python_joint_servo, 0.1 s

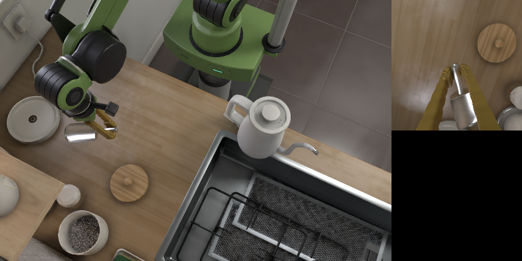R joints 10 7 116 7 95 53, 599 -67 135, -8 13 -99, 89 47 -1, 12. Torso joints 172. Camera 791 294 1004, -31 -16 -94, -45 90 -1
arm.servo_j([0.175, 0.126, 2.017, 0.118, 1.655, 0.917])
arm.gripper.move(0.012)
torso.move(0.172)

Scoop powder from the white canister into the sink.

arm.servo_j([0.160, 0.139, 1.988, 0.087, 1.706, 0.601])
arm.gripper.move(0.000)
